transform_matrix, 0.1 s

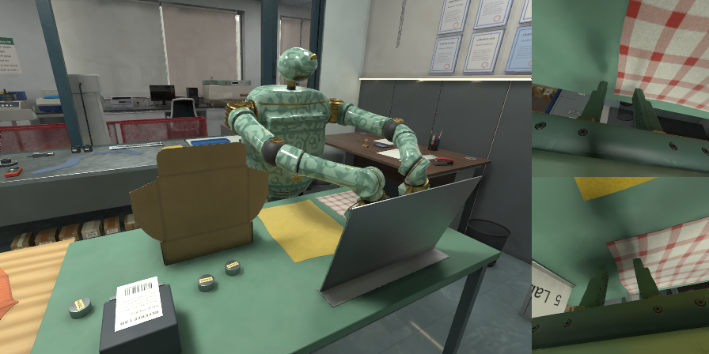R 599 54 31, -2 53 -85, -100 -2 1, 37. L 597 233 33, 0 42 -91, -100 -1 0, 37. Base. Camera 1112 -621 475, -84 41 -34, 44 90 1
right matrix: 0.010 -1.000 -0.020 0.599 -0.846 -0.019 0.532 0.054 -0.532 0.012 -0.846 0.031; gripper: 0.037
left matrix: 0.014 -1.000 -0.001 0.597 -0.907 -0.013 0.420 0.233 -0.420 -0.005 -0.907 0.033; gripper: 0.037
base: 0.000 0.000 0.000

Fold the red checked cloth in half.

right matrix: 0.009 -1.000 -0.017 0.600 -0.847 -0.016 0.531 0.054 -0.531 0.010 -0.847 0.014
left matrix: 0.014 -1.000 0.003 0.597 -0.908 -0.011 0.420 0.233 -0.420 -0.008 -0.908 0.017
